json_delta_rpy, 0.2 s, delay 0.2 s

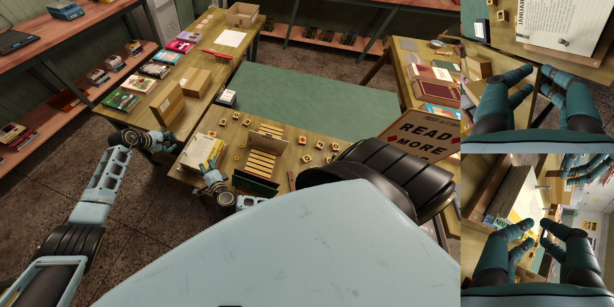R 408 -85 138, 91 -5 -40, 40 1 92, 7, tips 18 -12 130, 19 12 130, -19 12 130, -19 -12 130. L 595 4 149, 27 -54 -79, -63 52 -57, 11, tips 19 13 131, 19 -14 131, -19 -14 131, -19 14 131. Base. Head -30 60. Camera 110 -32 739, 43 -25 -87, -50 -87 0

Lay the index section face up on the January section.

{"right": {"position": {"x": 3.8, "y": -31.6, "z": 28.2}, "rotation": {"roll": -4.5, "pitch": -5.9, "yaw": 8.7}, "grip": 0.11}, "left": {"position": {"x": 0.1, "y": -0.4, "z": -0.1}}}
